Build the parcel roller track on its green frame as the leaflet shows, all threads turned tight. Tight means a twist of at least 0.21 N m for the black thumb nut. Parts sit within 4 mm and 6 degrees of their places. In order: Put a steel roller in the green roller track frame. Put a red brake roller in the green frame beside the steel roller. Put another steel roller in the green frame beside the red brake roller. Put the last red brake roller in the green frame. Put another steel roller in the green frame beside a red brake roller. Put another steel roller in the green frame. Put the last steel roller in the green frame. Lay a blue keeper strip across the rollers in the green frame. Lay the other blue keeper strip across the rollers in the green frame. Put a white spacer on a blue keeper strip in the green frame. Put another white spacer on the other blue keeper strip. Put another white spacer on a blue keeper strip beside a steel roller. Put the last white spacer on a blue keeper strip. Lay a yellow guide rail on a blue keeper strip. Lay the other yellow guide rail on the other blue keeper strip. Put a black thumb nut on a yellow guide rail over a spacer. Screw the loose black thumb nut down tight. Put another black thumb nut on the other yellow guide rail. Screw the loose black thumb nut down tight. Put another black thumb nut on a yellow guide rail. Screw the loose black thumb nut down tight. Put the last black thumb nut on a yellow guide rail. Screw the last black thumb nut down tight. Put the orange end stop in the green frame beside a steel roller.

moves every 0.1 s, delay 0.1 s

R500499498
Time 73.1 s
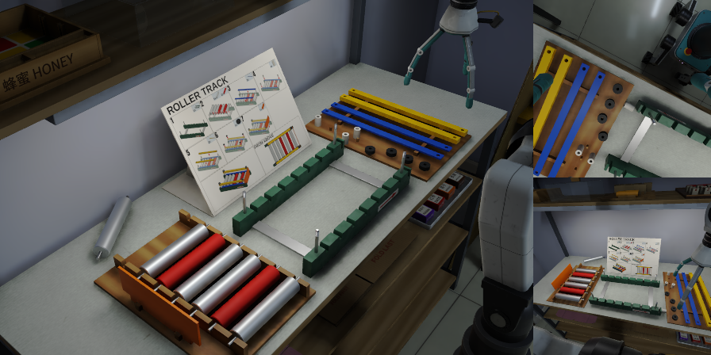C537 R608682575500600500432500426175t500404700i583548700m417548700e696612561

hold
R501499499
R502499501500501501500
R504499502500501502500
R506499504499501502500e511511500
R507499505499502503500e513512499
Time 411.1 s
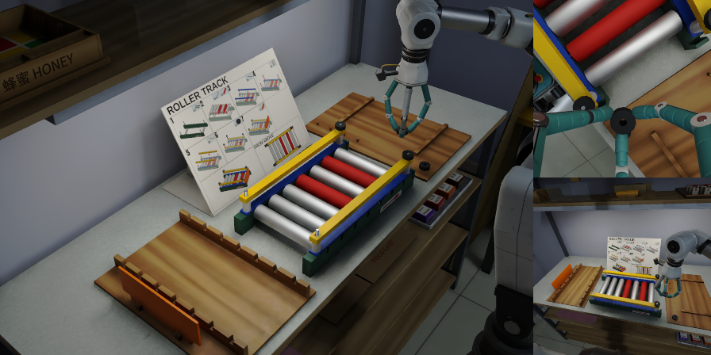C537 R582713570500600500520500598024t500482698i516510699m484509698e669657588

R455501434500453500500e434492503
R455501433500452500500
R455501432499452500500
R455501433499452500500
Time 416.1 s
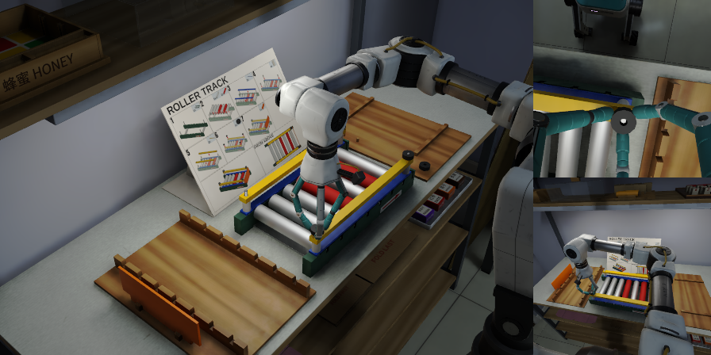C537 R524721489500600500412500453024t500482698i517510698m485509698e577658559

R500500499500572500500t500506498i485495495
R500499499500573500500
R500499499500573500500
R500499499501573500500
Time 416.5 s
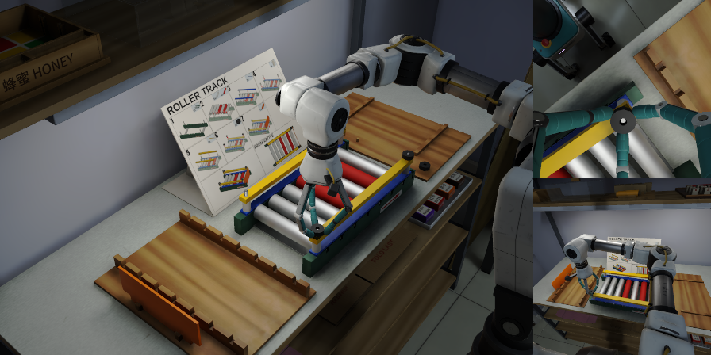C537 R524721489500600499409500540024t500482698i517509698m485509698e578657559

R500500499501573500500
R500500499500573500500e502492501
R499500499500572500500
R500499500500572500500
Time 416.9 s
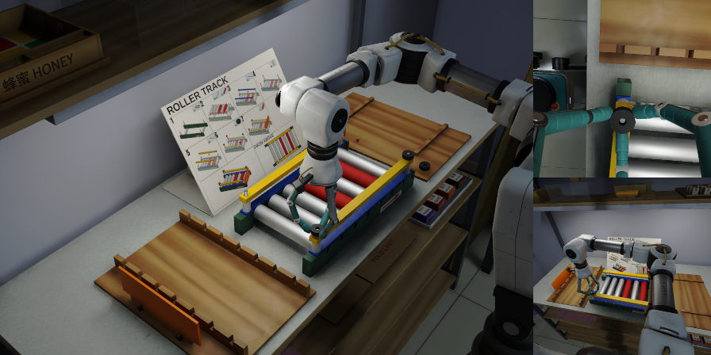C537 R524721488500600500470500595024t500481698i517509698m485508698e578655559

R499499500501573500500
R500499500501573500500
R500500500501573500500
R500500500500573500500
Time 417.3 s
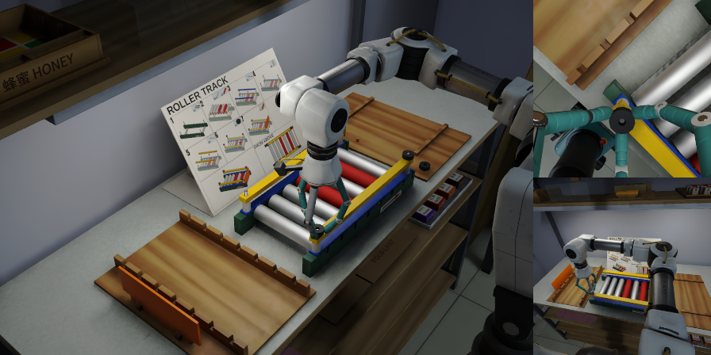C537 R524721488500600500550500586024t500481698i516509698m485508698e578652559

R500499500500573500500
R500499500501573500500
R500499500501572500500
R501500500501572500500i487494496
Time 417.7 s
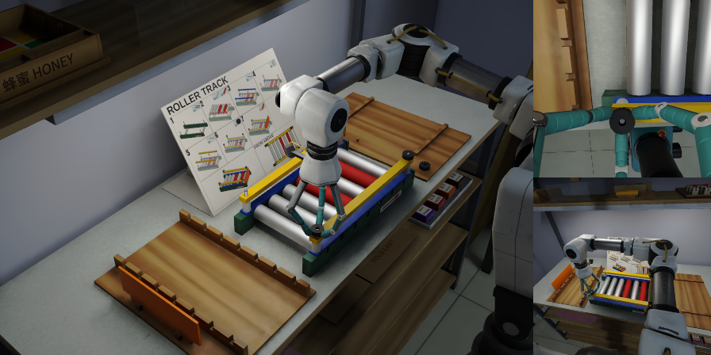C537 R524721488500600499598500520024t500481698i516510698m484508698e578650559

R501500500500573500500
R501499500500573500500e503488500
R501499500500573500500
R501500500500573499500
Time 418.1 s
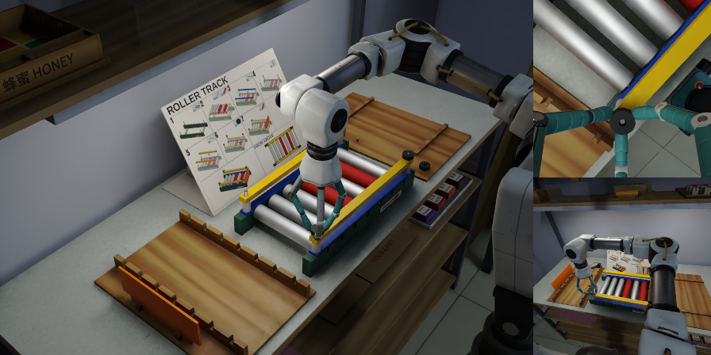C537 R524722488500600500580500440024t500482698i516510698m484508698e579647558

R501500500500573499500
R501500500500573499500
R501499499501572500500
R501499499501568500500
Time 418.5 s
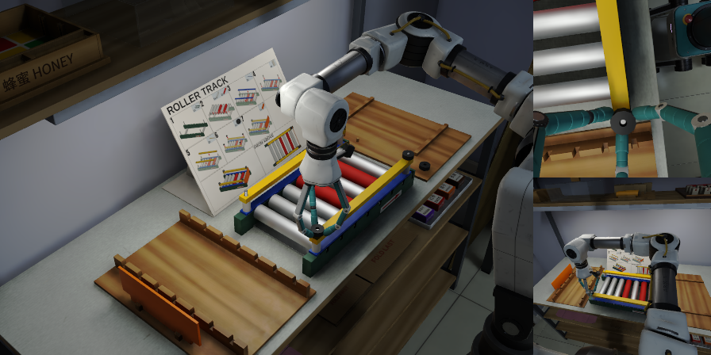C537 R524722489500600499519499402024t500482698i516510698m484509698e580643558

R501499499500549500500
R501500499500527500500
hold
Rt500505499i488493496m513495496
